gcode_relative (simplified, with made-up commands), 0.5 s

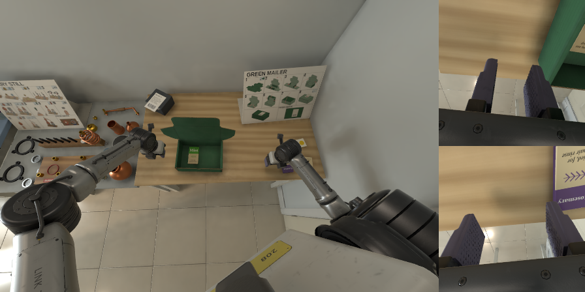R 250 -381 867, 0 0 -100, -43 -90 0, 72. L 570 91 919, 0 0 -100, -55 -83 0, 34. Base. Head -31 69. Camera 208 -29 1654, 31 -19 -93, -52 -85 0

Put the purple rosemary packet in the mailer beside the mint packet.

T1 G91 G1 X-52.1 Y-64.5 Z-7.5 A0.2 B-0.2 C1.4 S72.4
